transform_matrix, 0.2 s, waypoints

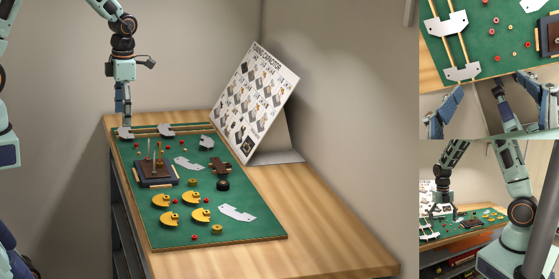R 447 73 108, -1 0 -100, -19 -98 1, 116. Base. Camera -244 -1776 851, 44 81 -38, 89 -46 3
matrix: 0.982 -0.188 -0.015 0.447 -0.189 -0.982 -0.004 0.073 -0.014 0.007 -1.000 0.108; gripper: 0.116
base: 0.000 0.000 0.000

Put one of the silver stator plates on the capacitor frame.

matrix: 0.979 -0.206 -0.004 0.471 -0.206 -0.979 0.003 0.120 -0.005 -0.002 -1.000 0.087
